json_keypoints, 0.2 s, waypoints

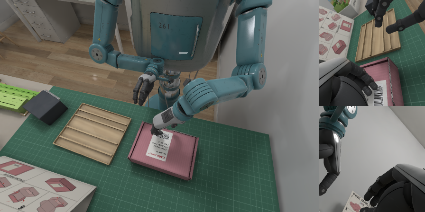R 403 -89 164, 92 -14 -37, 35 -14 92, 13, tips 15 33 124, 21 60 125, 4 61 126. L 474 24 117, -6 14 -99, -40 90 16, 36, tips 16 -21 124, 21 -72 125, 4 -72 126. Base. Camera 688 27 630, -51 -7 -86, -16 99 1
{"right": {"points": [293.1, -72.5, 208.1, 397.4, -86.6, 148.2, 409.1, -91.3, 178.8], "thumb": [15.1, 32.6, 124.4], "index": [21.2, 60.2, 124.9], "middle": [3.9, 61.1, 125.7]}, "left": {"points": [481.3, 6.9, 235.9, 462.2, 49.2, 121.7, 484.9, -1.4, 113.0], "thumb": [15.5, -20.9, 124.3], "index": [21.1, -72.2, 125.5], "middle": [4.0, -72.0, 125.6]}, "base": [0.0, 0.0, 0.000]}

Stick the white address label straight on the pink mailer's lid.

{"right": {"points": [293.1, -72.4, 208.2, 397.3, -86.4, 148.0, 409.2, -91.2, 179.3], "thumb": [15.2, 32.6, 124.5], "index": [21.2, 60.3, 124.9]}, "left": {"points": [475.6, -10.7, 201.8, 457.0, 32.4, 87.8, 479.5, -18.8, 78.9], "index": [21.1, -72.0, 125.4], "middle": [4.0, -72.0, 125.1]}, "base": [0.2, 0.1, -0.001]}
